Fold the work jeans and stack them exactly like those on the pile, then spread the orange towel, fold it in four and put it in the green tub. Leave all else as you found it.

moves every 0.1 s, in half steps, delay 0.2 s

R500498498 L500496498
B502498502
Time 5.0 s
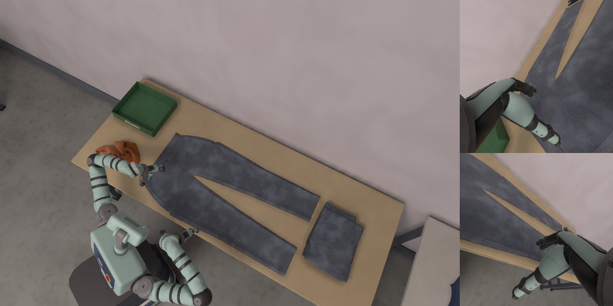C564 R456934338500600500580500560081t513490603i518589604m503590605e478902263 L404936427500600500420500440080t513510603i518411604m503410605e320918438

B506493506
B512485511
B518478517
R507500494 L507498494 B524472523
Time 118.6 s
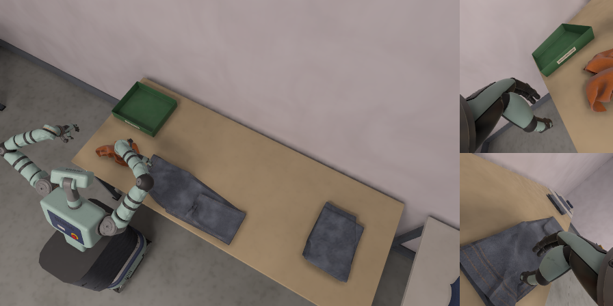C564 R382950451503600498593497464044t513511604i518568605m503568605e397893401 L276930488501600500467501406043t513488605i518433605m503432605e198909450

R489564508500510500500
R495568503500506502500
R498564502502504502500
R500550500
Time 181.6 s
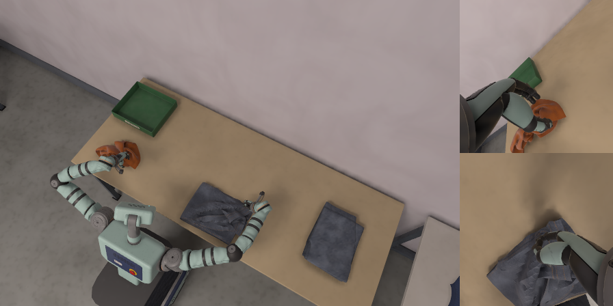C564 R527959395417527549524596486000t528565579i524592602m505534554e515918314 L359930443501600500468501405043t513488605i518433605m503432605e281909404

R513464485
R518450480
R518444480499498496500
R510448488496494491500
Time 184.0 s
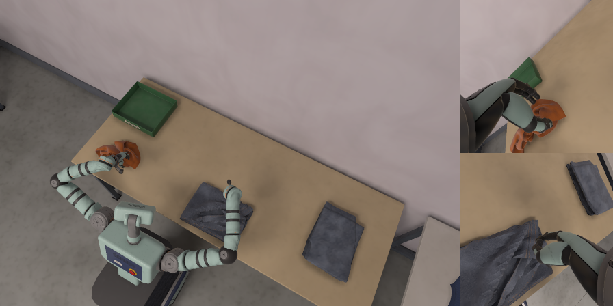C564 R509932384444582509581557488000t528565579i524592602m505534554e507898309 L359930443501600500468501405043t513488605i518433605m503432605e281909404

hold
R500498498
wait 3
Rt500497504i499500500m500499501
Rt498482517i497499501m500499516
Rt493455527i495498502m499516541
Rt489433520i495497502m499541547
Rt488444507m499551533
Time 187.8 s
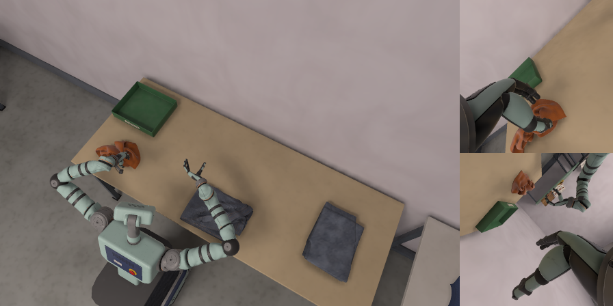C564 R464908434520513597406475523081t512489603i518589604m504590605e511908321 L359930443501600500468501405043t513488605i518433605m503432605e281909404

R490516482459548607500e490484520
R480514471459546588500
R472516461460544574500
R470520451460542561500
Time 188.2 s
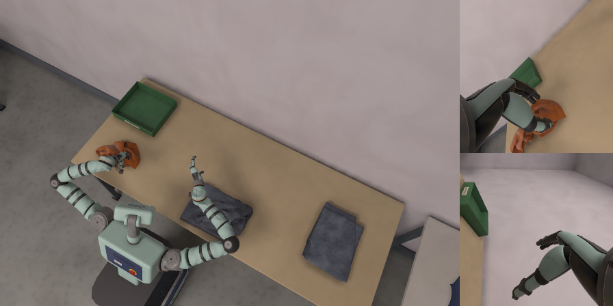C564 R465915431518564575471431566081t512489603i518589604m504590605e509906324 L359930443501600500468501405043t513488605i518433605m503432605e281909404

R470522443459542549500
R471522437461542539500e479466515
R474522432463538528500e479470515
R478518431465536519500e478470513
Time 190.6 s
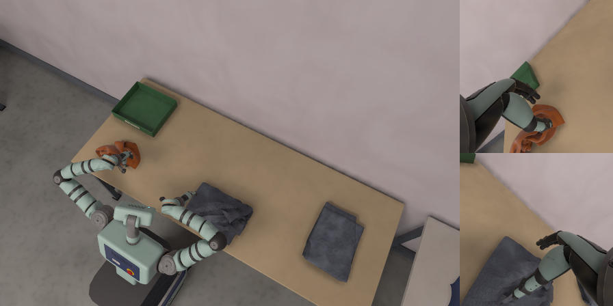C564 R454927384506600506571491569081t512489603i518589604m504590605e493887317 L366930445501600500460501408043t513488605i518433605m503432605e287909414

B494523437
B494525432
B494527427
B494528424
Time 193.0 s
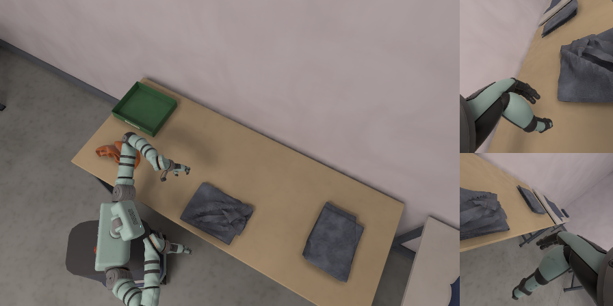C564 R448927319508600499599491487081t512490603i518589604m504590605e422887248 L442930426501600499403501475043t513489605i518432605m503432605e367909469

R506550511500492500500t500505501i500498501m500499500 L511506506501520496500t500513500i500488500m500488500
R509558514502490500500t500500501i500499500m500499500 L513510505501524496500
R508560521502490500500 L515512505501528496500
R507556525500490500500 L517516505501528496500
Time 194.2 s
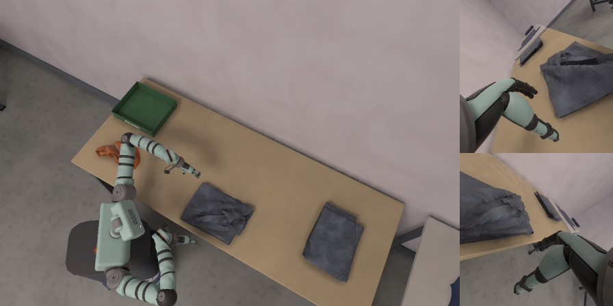C564 R452956339511599500599489500075t513495605i517581607m504584605e440899271 L455942428509600496405510531076t513505605i518416605m504417606e365913470

R479514584501504494500 L532536487498528492500
R480516582501502496500 L525540485498528492500
R483520577501502496500 L521546483496526493500
R488528570503502493500e498530578 L515554483496522493500
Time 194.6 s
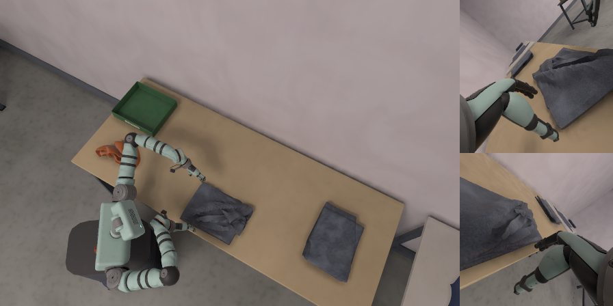C564 R448960358516599498599484497075t513495605i517581607m504584605e439897294 L463951426512599492415515551076t513505605i518416605m504417606e371912469

R493536565503500493500 L510560482497516495500
R496540558501500494500 L507562482497512495500
R498538547501500494500 L505558485497510495500
R497530535 L501544487497508496500
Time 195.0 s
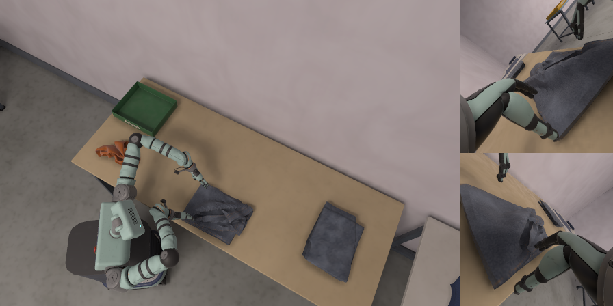C564 R446967374520598498598480495075t513495605i517581607m504584605e437903311 L467964423515598487424520563076t513505605i518416605m504417606e377913469

R499520523502498498500 L498530490
R500508508 L498514492500502500500
R498500500
R498496498502500500500 L497496496
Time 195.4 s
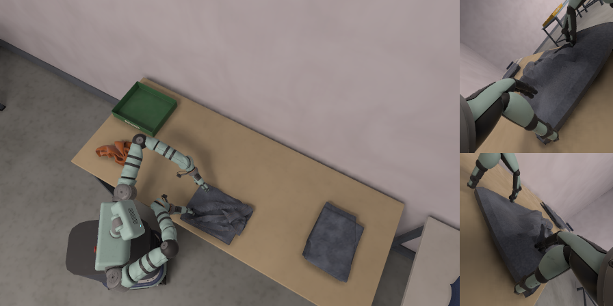C564 R446974381522597498597478496075t513495605i517581607m504584605e435908318 L468974421516597485428522566076t513505605i518416605m504417606e380915469

hold
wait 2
R499498496 L497494496
R499496496 L498494492
hold
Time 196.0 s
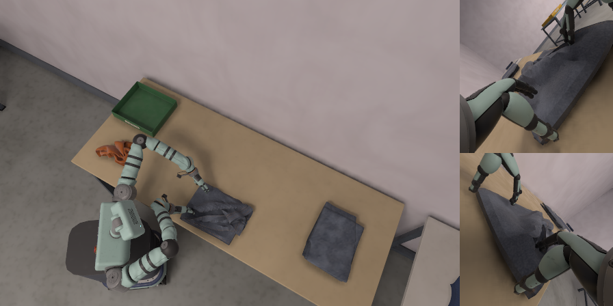C564 R446974381522597499597478495075t513495605i517582606m504584605e436908317 L468974420516597485428522566076t513505605i518416605m504417606e380914469

hold
R498502498 L498500498
R498508498 L498506498
R500510498 L497510496
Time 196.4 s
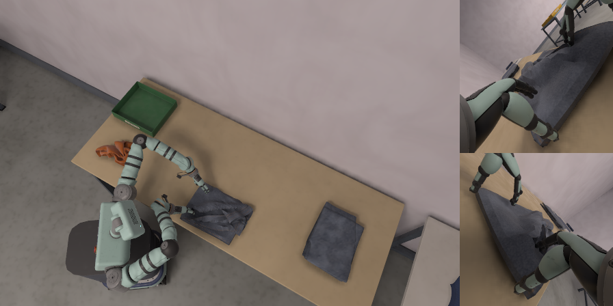C564 R446974381522597499597478495076t513495605i517582606m504584605e436908317 L468974420516597485428522566076t513505605i518416605m504417606e380914469

R499508496 L497510496
R497508496i500502499 L498508498
R498508498i500502499 L498506498e511496496
R498508498i501503498 L498508498
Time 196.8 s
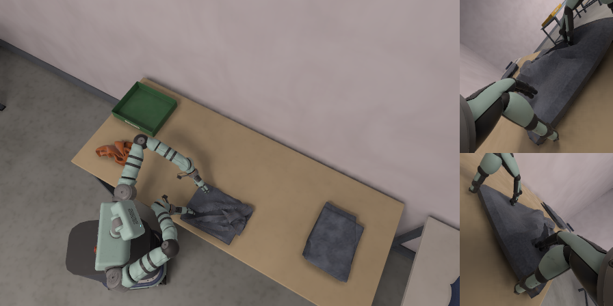C564 R446977381522597499597478495076t513495605i517582606m504584605e436909318 L468977420516597485428522566076t513505605i518416605m504417606e381915469

R498508498i501504497 L499508496
R500506498
Ri500502496
R497498496
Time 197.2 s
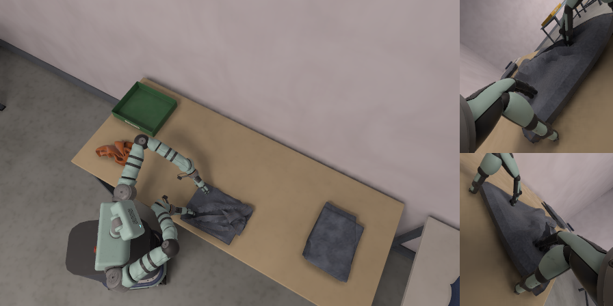C564 R446979381523597499597477495077t513495605i518584605m504584605e436911319 L468979420516597485428522566076t513505605i518416605m504417606e382915468

Ri500501499m500499500
Ri500500501
Ri500498503
Rm499499500 L498500498
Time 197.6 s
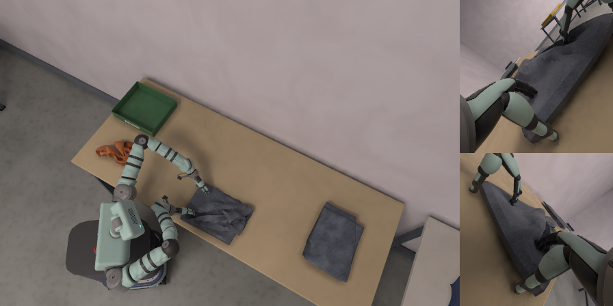C564 R446979381523597499597477495078t513495605i518586603m504584605e436911318 L468979420516597485428522566076t513505605i518416605m504417606e382915468

R498500498 L498502498
Ri500498501 L497502496
L497502496
R500500498
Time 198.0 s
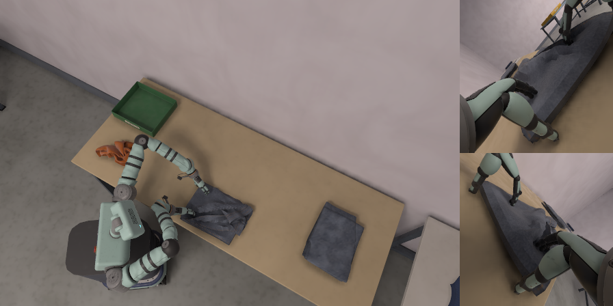C564 R446979381523597499597477495077t513495605i518584605m503584605e436911319 L468980420516597485428522566076t512505605i518416605m504417606e382915468

Lt501499500
R500500498 L498500498500500498500
Ri500498501
R498500498
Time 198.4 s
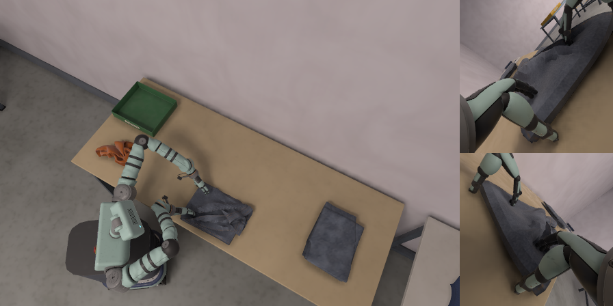C564 R446979381523597499597477495076t513495605i518584605m503584605e436911319 L468980420516598485428522566076t512505605i518416605m504417606e382915468

Lt501499500
Ri500498500m500498501
hold
Rt500502500m500496501 L499500496t501496500i500503500m500503500
R502498498t500504500i500496500m500495500 L501500496t500494500i500505500m500504500
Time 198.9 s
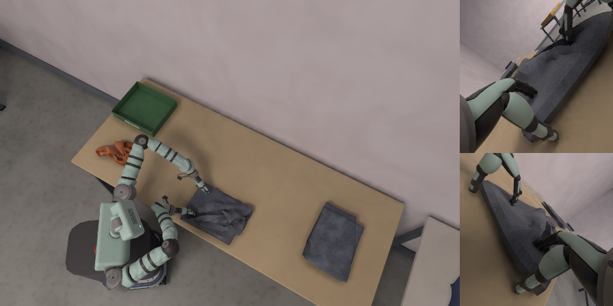C564 R446979381523597499597477496076t513495605i518583606m503584605e436911319 L468980420516598485428522566076t513505604i518416605m504417606e382915468

R504498497 L501500494t500493501m500504500
R505500497t500503500i500496500m500496500 L502500491t500492501i500504500m500505500
R505500497t500503500i500496500m500495500 L502500491t500493501i500504500m500505500
R504500497t500503500i500495500m500495500 L503500493t500494500i500504500m500505500
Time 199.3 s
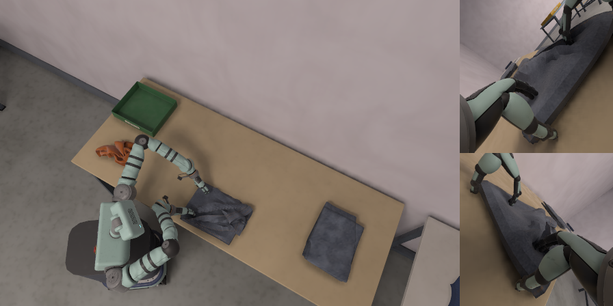C564 R447979381523597499597477495069t513499605i518580605m504580605e436911318 L468980419516598485428522566068t512502604i518422605m504421605e383915468

R504500499t500503500i500495500m500495500 L503500493t500494500i500504500m500505500
R506500499i500495500m500495500 L503500493t500495500i500504500m500505500
R504500497t500503499i500495500m500495500 L503500493t500494500i500505500m500505500
R504500497i500495500m500495500 L502500491t500494500m500505500
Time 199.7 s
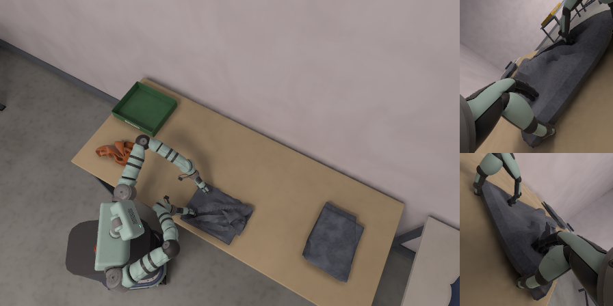C564 R448979381523597499597477495061t513502605i518576605m504576605e437912318 L469980419516597485428522566058t512497604i517426605m504427606e384915468

R505502497t500503499i500494500m500495500 L502500491t500494500i500505500m500505500
R505502497t500506500m500495500 L503502493t500494500i500505500m500505500
R505500497t500506500i500494500m500495500 L505502493t501494501i500505500m500505500
R505502497t500506500 L505500493i500505500m500506500
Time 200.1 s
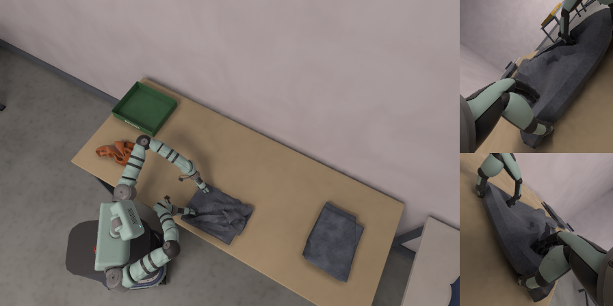C564 R450979381523597499597477496053t513506604i518572605m504572604e437912317 L470980418516597485428522566049t512493604i517432605m504432606e385915467

R505502497t500505500i500495500m499496501 L503502493t500495500i500505500m500506500
R505502497t500505500i500495500m499496501 L503502493i500505500m500506500
R506502499t500505500i500495500m500496501 L503504493i500505500m500506500
R505504497i500495500m500495500 L505502493t500495500i500506500m500506499
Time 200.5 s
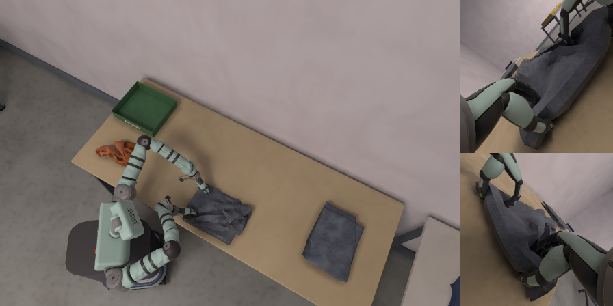C564 R451979381523597499597477496045t513511604i518568605m504568605e438913317 L471980417517597485428522566040t513490605i517437606m504438606e387915467

R505504497t500504500i500495500m500495500 L503502493t500495500i500506500m500507499
R505502497t500504500i500495500 L503504493t500495500i500506500m500506499
R505502497i500495500m500496500 L503504493t500495500i500507500m500506500
R505504497t500504500i500495500m500496500 L503504493t500494500i500507500m500506500
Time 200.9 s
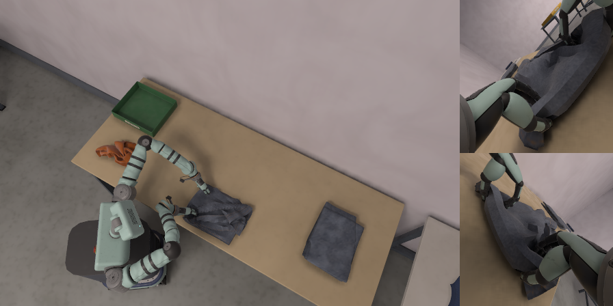C564 R452979381523597499597477496038t513513604i518563605m504564605e438913316 L472980416517597485428523566032t513488605i518442606m504444605e388915466

R505504497t499504500i500495500m500496500 L503504493i500508499m500506500
Rt499504500i500495500m500496501 L501506496t500498500i500509499m500506499
R502504498t499505500i500495500m500496501 L500506498i500504499m500507499
Ri500494500m499496500 Lt501491499i500507498m500503499
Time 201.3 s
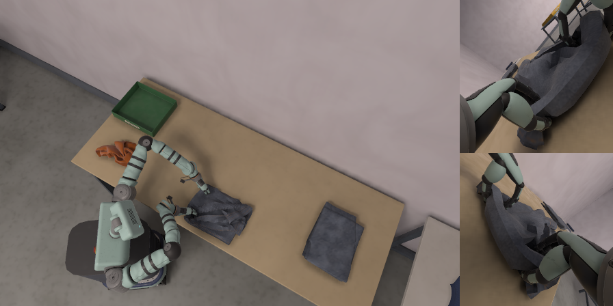C564 R453979381523597499597477495033t513515604i518559605m504561605e438913316 L473980415517597484428523566026t513487605i518448606m504448606e389915466

R500502498t500505500i500494500m499495500 Lt502478496i499514495m500507497
Rt500501500i500493500m500497500 Lt503467490i499520491m500510495
Ri500492499m500500499 L498504500t503467488i499522490m500512495
Rt500502500i500495499m500499500
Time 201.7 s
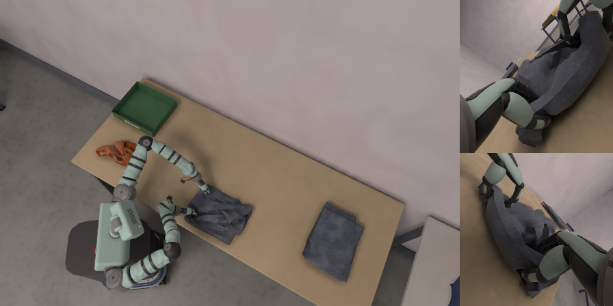C564 R453979381523597499597477495029t513515605i518556606m504559606e438913316 L473980415517597484429523566017t514480604i517451605m503450605e389915466

Rt500515497i500489496m500495499 Li499521490m501512495
Rt502527493i499482493m500491498 Lt502473489i499523490m501512495
Rt503533488i499478490m500489496 Lt502473489m501513495
Rm500489496 Lt501472489
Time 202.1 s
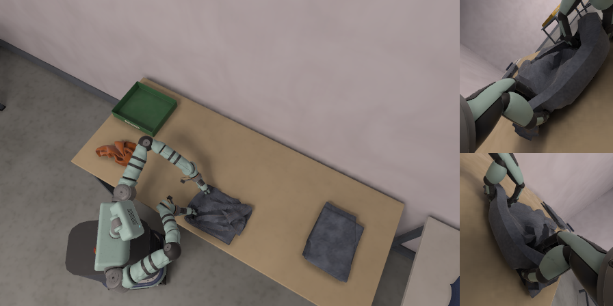C564 R453979381523597499597477495020t514522604i518552605m504557605e438913316 L473980415517597484429524566013t515477603i518451605m503451605e389915466

Rt502524490i500479491 Lt501471488i498524489m501514494
Lt501470488
Rt503524490i501478491m500490497 Li498525489
R499502496 Lm501514493
R499498496t502525489i499477491 L498504502t502469487i498525488m501515493
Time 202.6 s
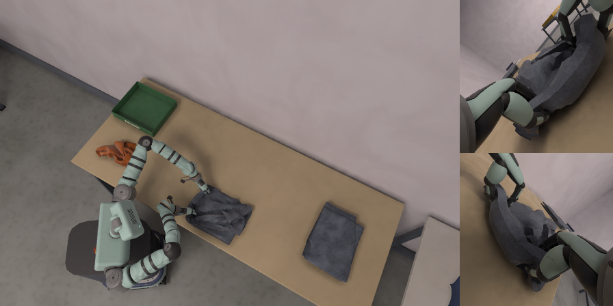C564 R453979381523597499597477495014t514526603i517552605m504554604e438913316 L473979414518597484429524566012t515477604i518452606m503452606e389915466

R499492496500502502500t502526489i498477490m500490497 L500498502503500504500i498526488
R501484494m500490497 L504488501
R502474491499502504500t502527488i497477489m500490496 L506476501503500504500t501469487
R504466489499504504500t502528488i497477490m500490496 L506468499505500503500t501468487m500515493
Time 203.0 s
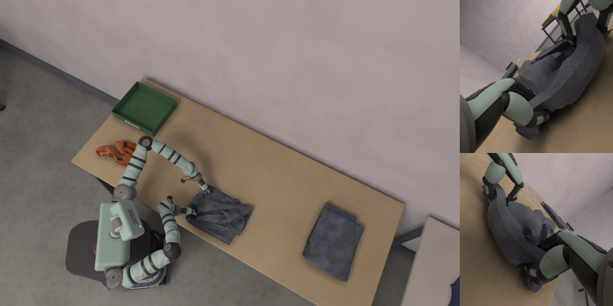C564 R454977380522597499597478494012t515526603i519550606m504552605e438912315 L474978415516597484428523566010t515477604i518454607m504454607e389914466

R504462489500504502500 L508462498505500503500
R503460487500504502500i498476489m501490496 L510460498i497525487
R505460487t502528488m501489496 L512460498t502467486i497526487m502514492
R507462486500502502500t502529487i497475488 L513460495502500502500
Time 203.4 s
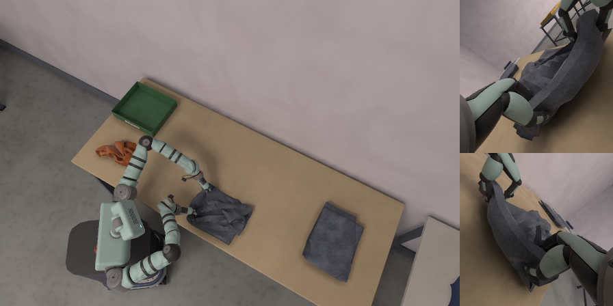C564 R455969378520598498598480492011t515526604i519550606m503551605e438907312 L476971415514598486428520567009t515477604i518455606m502456607e389912465

R509462486m500489495 L515460495m502514492
R509462484498502502500i497474488 L517462494502498502500t501466485
R511462483498502502500m500488495 L518462496
R513462483500502502500t501529487e506498480 L517462494502500500500
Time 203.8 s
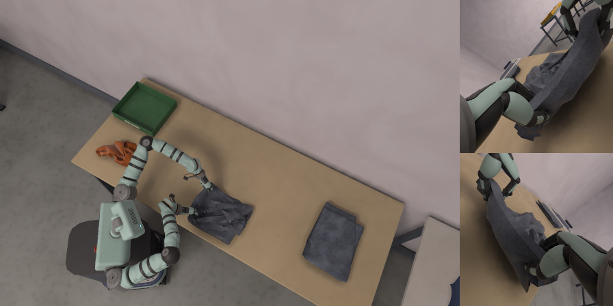C564 R458962376519598498598481491011t515527604i520550607m504551606e438902308 L479963413513598487428518567009t516478605i519456606m504456607e392909463

R513464483500502502500i496473488 L519462494502500500500e521486483
R513468483498502502500t501530486 L517466494502500502500
R511470485498502502500i496472487m501488494 L516470497
R506478489i496471487 L512478500
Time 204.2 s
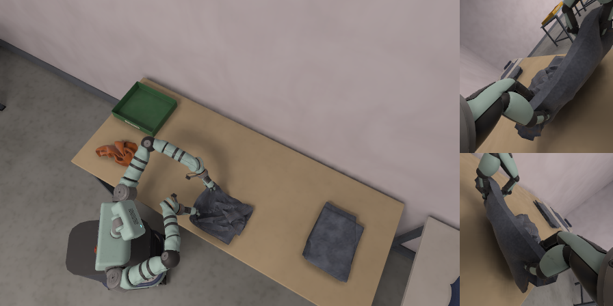C564 R462955374517598498598483489010t516527604i519551607m503550606e438901304 L483956411512599488428517567009t516478605i519456606m504456607e395906460

R502484489i497471487m500488494 L508484500
R500490492 L504488501
Rt500531486m500488494
Ri496471486
